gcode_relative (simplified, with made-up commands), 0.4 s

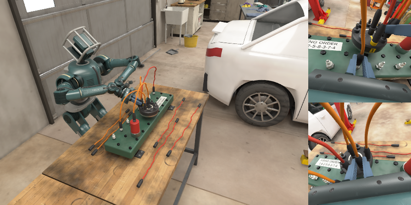R 610 -157 215, 81 30 -50, 34 -94 -1, 17. L 548 -75 150, 85 -15 -50, -17 -99 0, 17. Base. Camera 1232 -1253 990, -36 77 -53, 91 42 -2

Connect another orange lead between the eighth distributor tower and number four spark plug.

T1 G91 G1 X-0.2 Y0.0 Z-36.1 A0.0 B0.0 C0.0 S0.0
T2 G91 G1 X0.0 Y-0.2 Z-30.1 A0.0 B0.0 C0.0 S0.0
